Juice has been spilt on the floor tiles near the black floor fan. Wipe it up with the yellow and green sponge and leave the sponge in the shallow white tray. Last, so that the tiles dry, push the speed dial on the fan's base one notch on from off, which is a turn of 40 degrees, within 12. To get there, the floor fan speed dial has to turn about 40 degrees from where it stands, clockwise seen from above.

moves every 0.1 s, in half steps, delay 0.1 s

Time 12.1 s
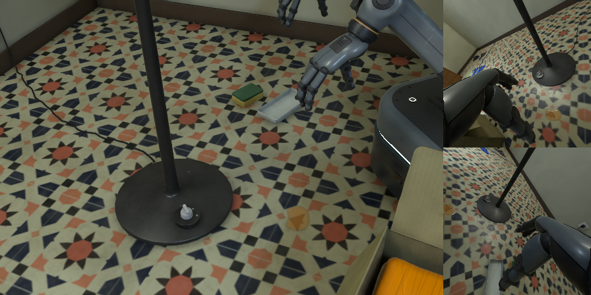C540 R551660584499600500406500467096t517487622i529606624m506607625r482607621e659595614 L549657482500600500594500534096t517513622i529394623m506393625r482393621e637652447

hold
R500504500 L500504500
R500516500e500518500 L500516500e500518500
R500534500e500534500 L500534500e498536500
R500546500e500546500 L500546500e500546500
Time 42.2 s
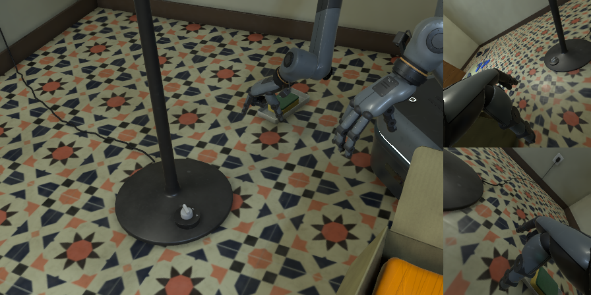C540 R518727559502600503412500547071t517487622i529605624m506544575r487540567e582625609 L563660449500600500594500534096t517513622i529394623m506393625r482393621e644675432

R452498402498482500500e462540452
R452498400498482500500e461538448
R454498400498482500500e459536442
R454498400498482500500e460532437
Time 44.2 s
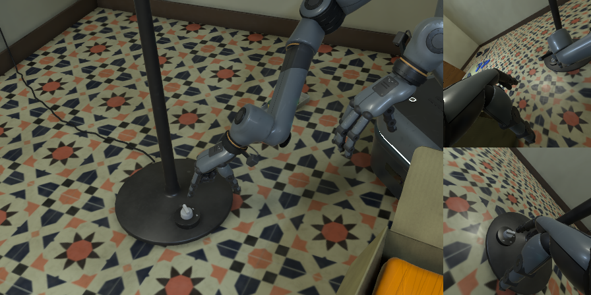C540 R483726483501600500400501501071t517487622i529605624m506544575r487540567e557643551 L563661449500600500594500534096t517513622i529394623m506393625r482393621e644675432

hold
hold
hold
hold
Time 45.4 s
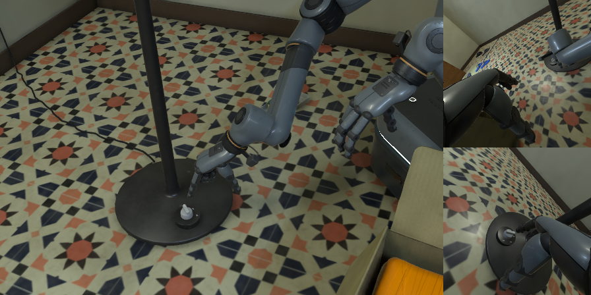C540 R483726483501600500400501501071t517487622i529605624m506544575r487540567e557643551 L563661449500600500594500534096t517513622i529394623m506393625r482393621e644675432

R499532496
R501538496
R500532498
R500526498499500502500
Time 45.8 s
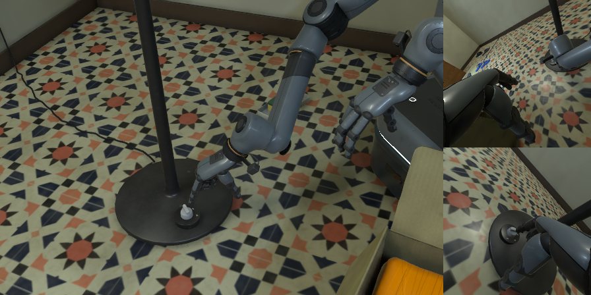C540 R483732482500600501400500500071t517487622i529605624m506544575r487540567e559645548 L563661449500600500594500534096t517513622i529394623m506393625r482393621e644675432

R500520500
R500510500
hold
hold
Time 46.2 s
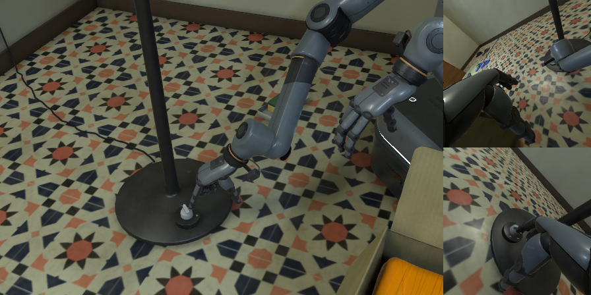C540 R483736482499600500400499500071t517487622i529605624m506544575r487540567e560647545 L563661449500600500594500534096t517513622i529394623m506393625r482393621e644675432

hold
R500502500
R500504500
R500506500
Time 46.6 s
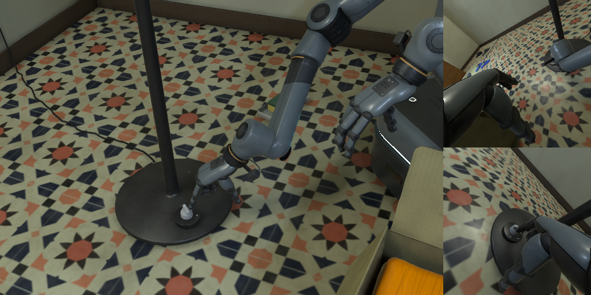C540 R483736482499600500400499500071t517487622i529605624m506544575r487540567e560647545 L563661449500600500594500534096t517513622i529394623m506393625r482393621e644675432

R500506500
R500506500
R500506500
R502508500
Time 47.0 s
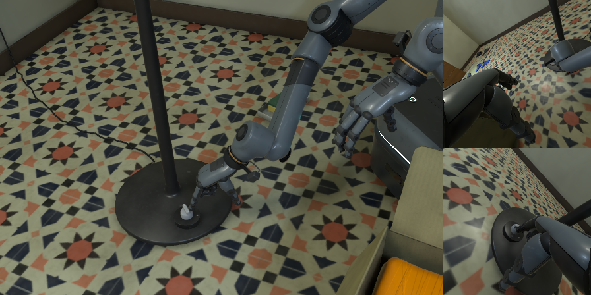C540 R483737482499600500400499500071t517487622i529605624m506544575r487540567e561648544 L563661449500600500594500534096t517513622i529394623m506393625r482393621e644675432

R502508500
R500498500
hold
hold
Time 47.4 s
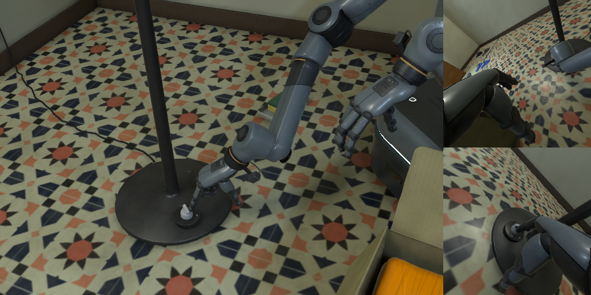C540 R483737482499600500400499500071t517487622i529606624m506544575r487540567e561648544 L563661449500600500594500534096t517513622i529394623m506393625r482393621e644675432

R500500500
hold
hold
R502494500500500498500
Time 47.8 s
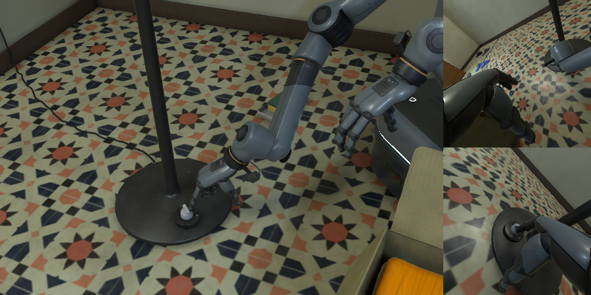C540 R483737482499600500400499500071t517487622i529606624m506544575r487540567e561648544 L563661449500600500594500534096t517513622i529394623m506393625r482393621e644675432

R501490496501502496500
R498492492
R497496488500500500500
R495498489
